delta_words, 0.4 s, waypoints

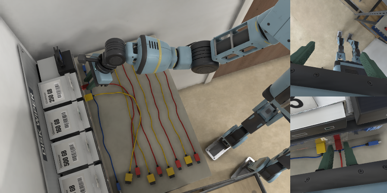R -216 976 425, -56 81 -19, -32 -1 95, 25. L 471 645 -75, 0 100 0, -66 0 75, 110. Camera 1030, 0 93 36, 100 0 0

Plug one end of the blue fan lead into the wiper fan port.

R right 27 up 30 away 19 tipnear 1 cw 8 open 4 L right 0
